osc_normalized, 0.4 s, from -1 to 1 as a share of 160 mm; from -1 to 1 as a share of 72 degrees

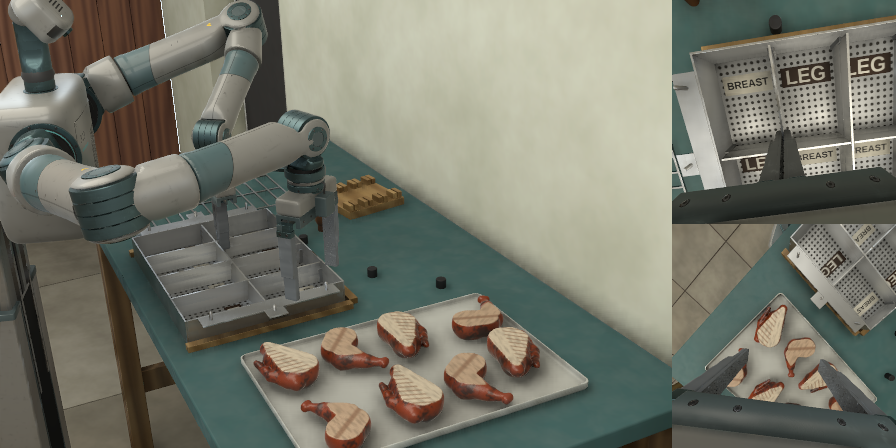R 560 -452 199, 0 0 -100, 56 83 0, 128. L 385 62 42, 0 0 -100, 32 -95 0, 2. Base. Camera 491 -1890 929, 7 91 -40, 99 -10 -5

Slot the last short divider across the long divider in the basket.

[0.000, 0.000, 0.000, 0.000, 0.000, 0.000, -1.00, 0.001, -0.003, 0.056, 0.000, 0.000, 0.000, 0.87, 0.000, 0.000, 0.000]
